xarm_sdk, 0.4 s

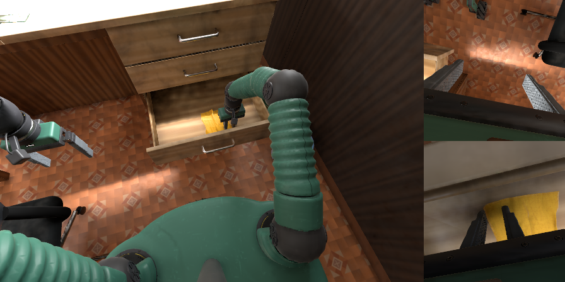R 558 -224 482, 0 -1 -100, -2 100 -1, 29. L 412 341 774, 0 0 -100, 0 100 0, 110. Base. Head -14 63. Camera 95 -16 1313, 44 -11 -89, -25 -97 0
right.set_servo_cartesian([557.5, -224.1, 482.2, -179.7, 0.1, -178.8])
right.set_gripper_position(225)
left.set_servo_cartesian([412.3, 341.1, 774.4, -179.9, -0.1, -180.0])
left.set_gripper_position(850)
base.move(0.0, 0.0, 0.0)
head.move(-14.4, 63.0)

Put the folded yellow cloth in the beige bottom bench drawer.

right.set_servo_cartesian([584.3, -200.5, 535.3, -179.6, 0.2, -177.3])
right.set_gripper_position(181)
left.set_servo_cartesian([412.1, 341.3, 774.4, -179.9, 0.0, -180.0])
base.move(0.1, 0.1, 0.0)
head.move(-14.5, 63.0)
